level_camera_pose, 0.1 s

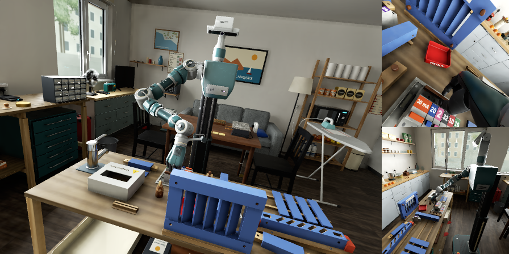R 4 478 774, 3 98 21, -22 21 -95, 3, tips 15 34 125, 16 58 126, 7 45 63, -10 42 56, -22 42 51. Base. Camera 546, 4 29 96, 99 -14 0
R501619444503598521478521405003t500500500i500500500m500500500r500500500l500500500 B500500500

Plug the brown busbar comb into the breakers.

R501617443503598521478521405008t500497499i499504500m500500502r500499504l501499501
